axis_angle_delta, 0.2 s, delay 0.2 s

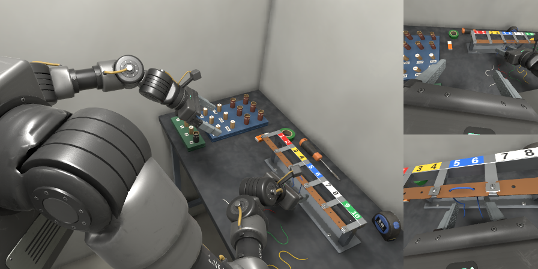R 511 -557 72, 62 -53 -57, -65 -76 0, 60. L 599 -282 218, 28 -72 -63, -93 -36 0, 110. Camera -110 -425 813, 72 18 -67, 25 -97 0

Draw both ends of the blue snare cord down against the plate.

right position: 0.1 -0.1 0.0; gripper: 2.2
left position: 0.0 0.0 0.0
